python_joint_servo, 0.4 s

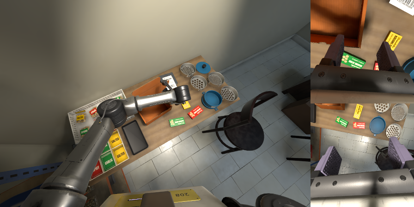R joints 31 128 -28 117 -35 57 -45, 348 -466 570, 42 36 -83, 68 -73 3, 94. L joints 60 -6 -86 77 -139 96 108, 489 -125 165, 30 15 -94, 46 -89 0, 66. Torso joints 472. Base. Head -5 69. Camera 216 -5 796, 36 -3 -93, -8 -100 0
right.servo_j([0.544, 2.239, -0.481, 2.048, -0.610, 0.994, -0.791])
right.gripper.move(0.094)
left.servo_j([1.046, -0.099, -1.502, 1.336, -2.433, 1.669, 1.882])
left.gripper.move(0.066)
torso.move(0.472)
base.move(0.000, 0.000, 0.000)
head.move(-0.081, 1.197)

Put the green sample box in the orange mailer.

left.servo_j([1.050, -0.069, -1.566, 1.415, -2.432, 1.579, 1.709])
left.gripper.move(0.077)
